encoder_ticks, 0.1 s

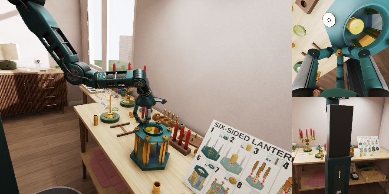R joints 50 28 71 34 -77 120, 437 -341 171, 0 0 -100, -99 -14 0, 15, tips 0 -18 152, 12 7 150, -14 8 151. Torso joints 832. Base. Camera -92 -797 544, 72 62 -33, 67 -73 9
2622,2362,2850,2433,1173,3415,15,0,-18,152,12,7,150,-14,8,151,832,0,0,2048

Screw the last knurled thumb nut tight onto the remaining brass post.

2599,2327,2908,2339,1261,3619,2,0,6,138,-10,-6,135,12,-7,133,832,0,0,2048
